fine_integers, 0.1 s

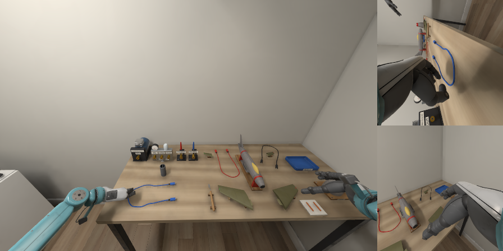R 448 -401 267, 57 36 -74, 59 -81 6, 96, tips 15 -12 123, 21 106 124, 4 106 125. L 489 364 34, 67 6 -74, -16 99 -6, 8, tips 18 -30 106, 18 -64 108, 6 -44 74. Base. Head 5 30. Camera 123 9 661, 86 8 -50, 10 -100 0
44812,-40118,26654,-26330,-8901,-10403,9600,1505,-1202,12308,2121,10565,12424,405,10635,12532,48911,36372,3411,-2169,23989,30,828,1751,-3036,10650,1802,-6374,10786,617,-4354,7437,0,0,0,955,5188

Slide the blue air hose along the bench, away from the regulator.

44818,-40120,26647,-26328,-8900,-10405,9600,1500,-1198,12309,2123,10560,12426,403,10630,12534,49044,36308,3039,-2110,23938,46,819,1731,-3072,10581,1712,-6402,10768,610,-4376,7495,0,0,0,955,5188
